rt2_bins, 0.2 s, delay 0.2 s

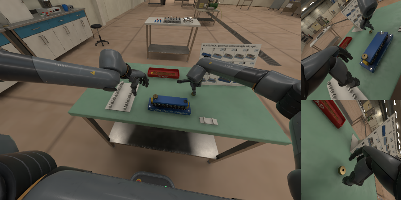R 692 -226 56, -3 -34 -94, 98 -19 4, 39, tips 17 8 124, 27 84 125, 6 44 75, -13 41 66. L 516 123 174, 0 -4 -100, -89 45 -2, 70, tips 16 -3 123, 27 -90 125, 6 -90 124, -16 -90 121. Base. Camera 127 11 541, 65 9 -75, 14 -99 0

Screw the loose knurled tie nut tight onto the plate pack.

0 129 128 131 153 124 142 135 128 127 128 128 129 128 128 128 128 128 128 128 128 128 128 128 128 128 68 128 128 128 128 128 128 128 128 128 128 128 128 128 128 128
